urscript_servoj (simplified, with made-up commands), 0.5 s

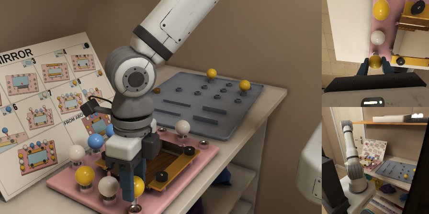R joints -54 39 98 0 43 40, 392 452 81, 0 0 -100, 24 -97 0, 37. Torso joints 510. Base. Camera 59 841 475, 52 -74 -41, -82 -58 0
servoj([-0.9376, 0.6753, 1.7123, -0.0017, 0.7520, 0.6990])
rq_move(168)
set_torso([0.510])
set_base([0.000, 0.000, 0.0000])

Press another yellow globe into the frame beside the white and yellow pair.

servoj([-0.9387, 0.6891, 1.7138, -0.0063, 0.7355, 0.7032])
rq_move(191)
set_base([0.000, 0.000, 0.0003])
